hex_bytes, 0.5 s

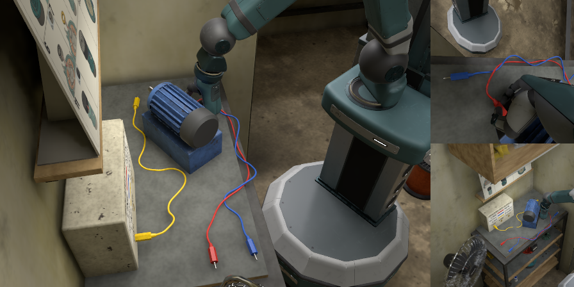R -66 742 783, -66 68 30, 50 71 -50, 2, tips 20 33 108, 19 55 109, 7 45 63. Base. Camera 781, 0 74 67, 100 0 0

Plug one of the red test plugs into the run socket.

7EC801802800800800FF48068067EB80080C818800800800800800800
